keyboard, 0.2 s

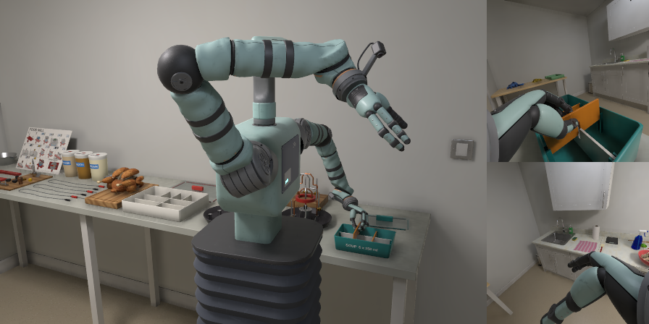R 273 144 747, 73 67 -16, -32 12 -94, 81, tips 13 -10 103, 18 89 104, 3 90 105. L 427 686 1584, -25 73 -63, -74 28 62, 0, tips 17 -38 102, 20 -52 104, 4 -46 101. Base. Camera 1633, -1 25 97, 100 2 0

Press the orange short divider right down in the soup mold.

L> f5 w1
